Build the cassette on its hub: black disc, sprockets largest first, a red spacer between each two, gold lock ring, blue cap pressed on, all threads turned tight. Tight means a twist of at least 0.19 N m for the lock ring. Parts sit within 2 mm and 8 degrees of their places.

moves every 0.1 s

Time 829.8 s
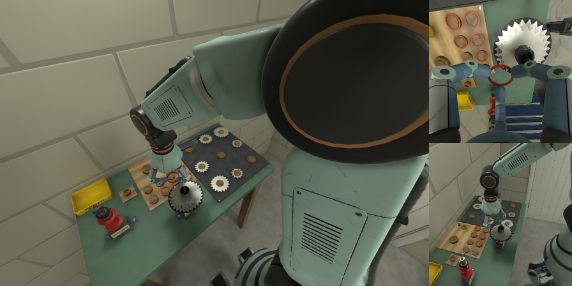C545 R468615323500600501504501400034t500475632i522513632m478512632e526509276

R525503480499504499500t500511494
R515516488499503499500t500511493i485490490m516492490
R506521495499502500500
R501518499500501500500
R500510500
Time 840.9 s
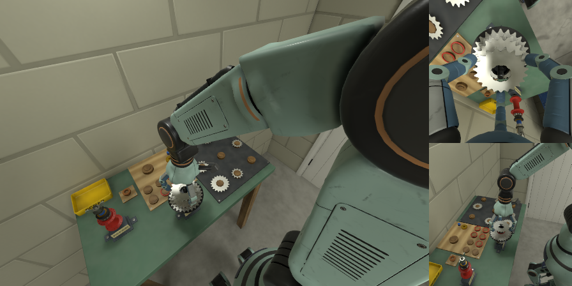C545 R476620316491600500452496412085t500450647i544526647m456526647e535507270

R500507500
R500502500
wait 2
R500501500
R501502501500500501500
hold
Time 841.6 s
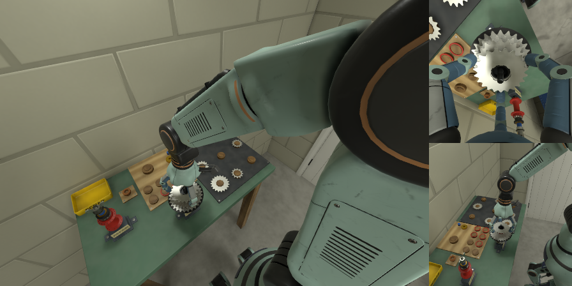C545 R476622317490599500452495412085t500450647i544526647m456526647e533507271

R500501500
R499501500
hold
R499500500
R498500499500500499500
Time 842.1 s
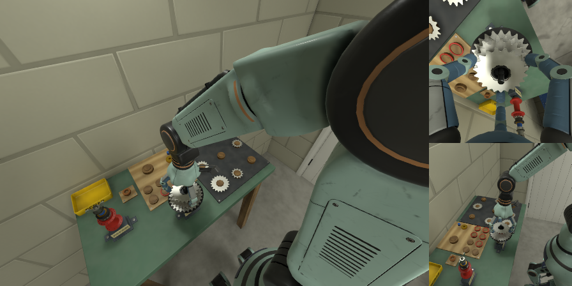C545 R476623317490599500452495412085t500450647i544526647m456526647e533507271

R498500499500500497500
R499500500500500495500
R499501500500500493500
R499502500500500493500
hold
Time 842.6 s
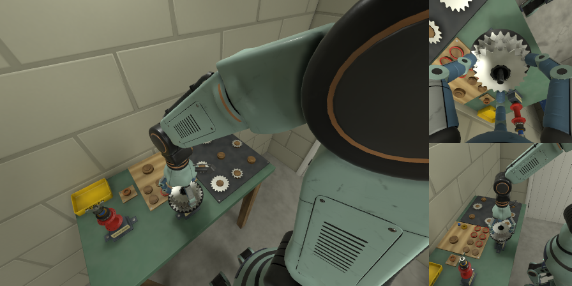C545 R476623317499600500452500412085t500450647i544525647m457526647e530508274

hold
hold
R500503500
R500505500
R500507500
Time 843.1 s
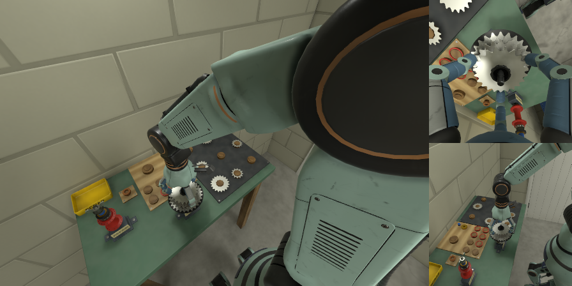C545 R476624317500600500452500412085t500450647i544525647m457526647e529508274

R500507500
R500506500
R500504499t500499499m501498499
R500503499t500498499m500497499
Rt500498499m500496499
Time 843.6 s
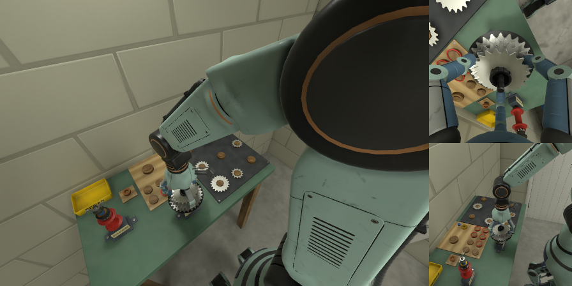C545 R475627317500600500452500412082t500448646i539522647m456525647e527509275

Rm502496499
Rt500501500m504496500
Rm503498500
R501500500500499500500t500501500m501500500
Rt500499500i501501500m499501500
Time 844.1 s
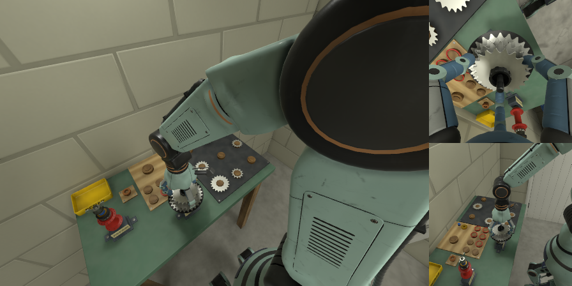C545 R476627317500600500453500412082t500448646i539522647m456524646e527509275

R500497500t500496500i503502500m497502500
R500492500t500495500i505502500m496502500
R500487500501501500500t500498500
R500484500i502501500
R500489501
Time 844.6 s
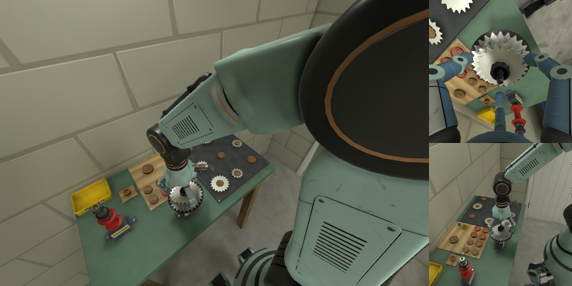C545 R476622317500600501452501412091t500444646i544525647m452526646e530508273

Ri504503500
Rm500501500
Ri503502500
R499498500500499500500t500507501i494497500m506498501
R497488503500496500500t500513499i490494498m511494498
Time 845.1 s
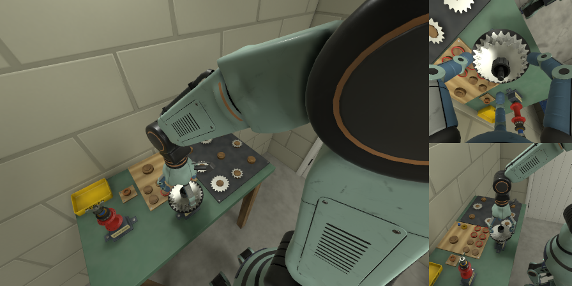C545 R475621317500600501452501412092t500446646i546527647m453527646e531508273

R494479509500493500500t500512498i490494497m511494498
R486481522500490500500t500511494i490494492m511494493
R477490533499487499500t500510491i489494488m511494488
R473503539500485499500t500509490i496498494m504498494
R473513539500485500500t500504495i496498494m503498494
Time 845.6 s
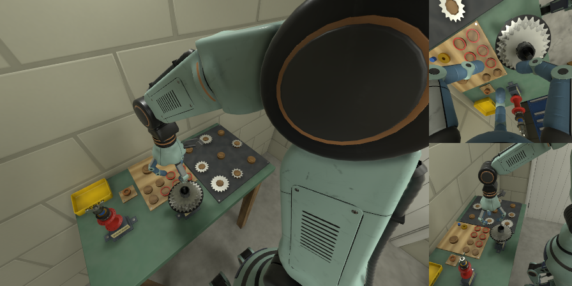C545 R467614330501600500472500404053t500465637i529517636m470517636e523511280

R475521536500486500500m502499497
R477528533501486501500
R480535530501485501500t500501499
R482539527501485500500t500502498
R486541521501486500500t500502500i495497497m505497497
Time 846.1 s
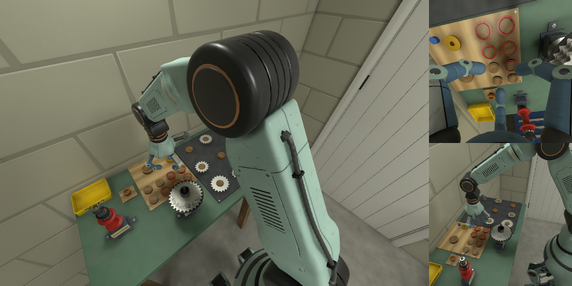C545 R455630348501600500500500400049t500467634i528516633m472516633e507522297

R489542515501487501500t500499501i500500499m500500499
R494538509501489501500t500501499i499500499m501500499
R497532505500490501500t500501498i503501501m498501501
R498524503500493500500t500501498i502501501
R499518501501496500500
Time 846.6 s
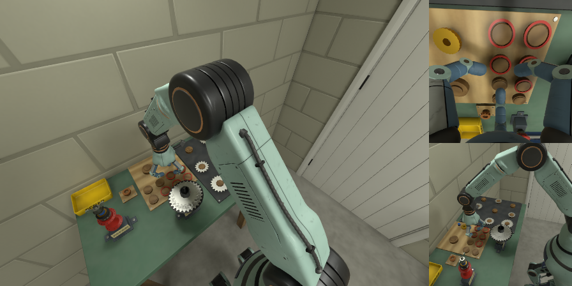C545 R451649353501600500520499402047t500468633i527516632m473515632e498532306

R500510500
R501503499500499500500
hold
hold
R500504501
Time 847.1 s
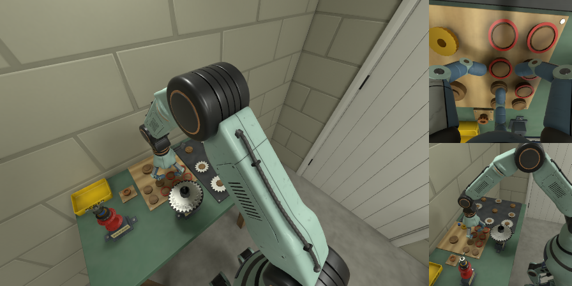C545 R451652353501600500522500402047t500468633i528516632m473516632e498533306

R500507501500500501500
R500509501
R500510500
R500508500
R500504500
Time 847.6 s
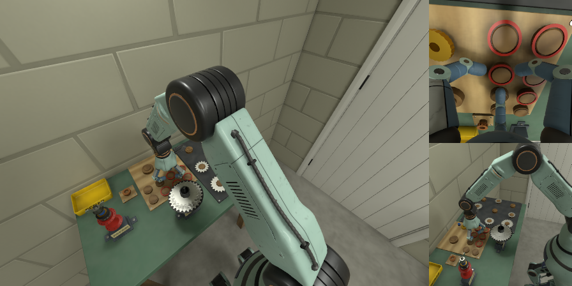C545 R451656353500600500522500402047t500468633i528516632m473516632e497535308

hold
hold
hold
R500501500t500504500i496498500m504498500
hold
Ri496498500m504498500
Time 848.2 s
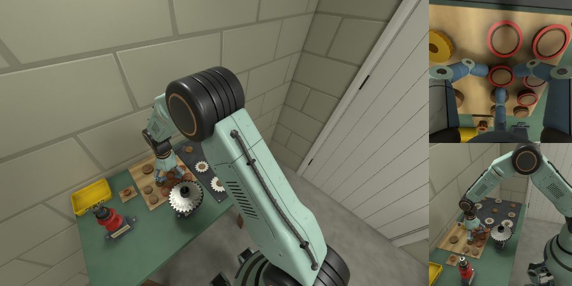C545 R451657353500600500522500402041t500471633i525514632m476514632e496536308

Rt500506500i496498500m504498500
Ri496498500m504498500
Rt500502499i497498499m503498499
Rt500502498i496497498m504497498
Rt500503498i495497498m505497498
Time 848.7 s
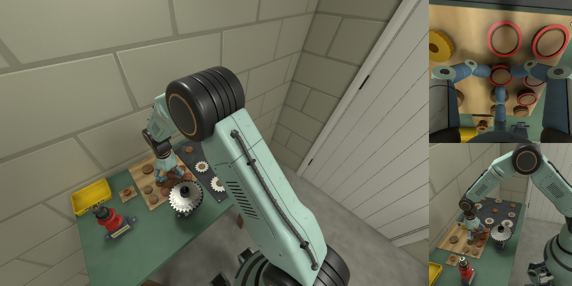C545 R451656353500600500522500402035t500474633i522513632m478512632e496536308

R500497500m505498498
R500491500t500504498i495497497m506497497
R502482496501501500500t500505498i494496497
R506475490501503500500i494496496m507496496
R511469484500504500500t500506497i493495496
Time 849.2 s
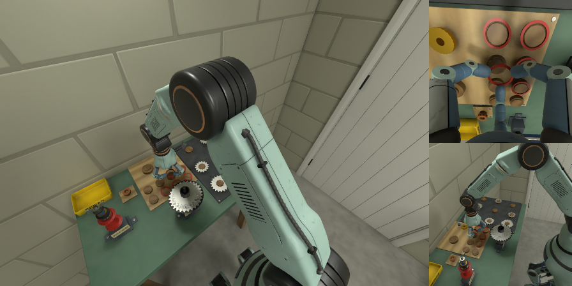C545 R453648350500600501519501402034t500475633i522513632m479512632e500531304

R514465480499504500500i492495495m508496495
R516462477499504500500t500507496m509495495
R518463474499505499500i491494494m510495494
R518464472500505499500t500508496i490494494m511494494
R519464471500505499500i489493493m511494493
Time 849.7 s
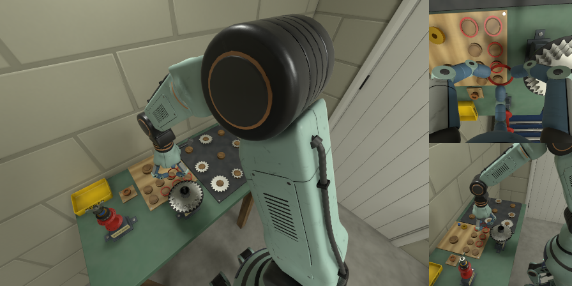C545 R462627336500600501510501401034t500475633i522513632m479512632e513517290

R520466470499505500500t500509495m512493493
R521469470499505500500i488492492m513493492
R522476469499505499500t500510495i487492492
R521487468499504499500t500511494i487491491m514492491
R517500474499503500500
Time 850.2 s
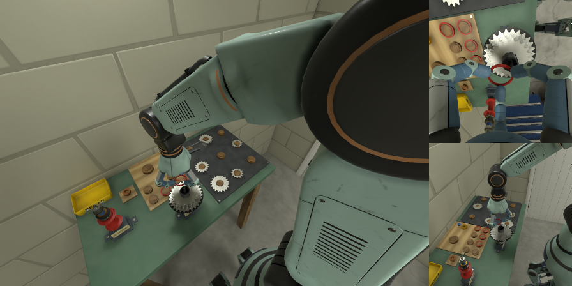C545 R474615319500600501501501400034t500475633i522513632m479512632e530508273

R509514486499503500500
R504520495
R501517499500501499500
R500511500
hold
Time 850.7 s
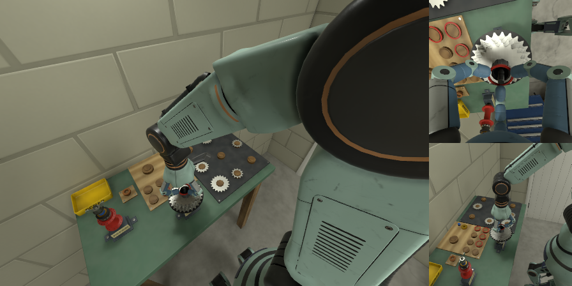C545 R476623317501600501498501400034t500475633i522513632m479512632e529508274

hold
hold
R500501500
R500502500501500499500t500510494i487491492m513493492
R500503499
R500503499
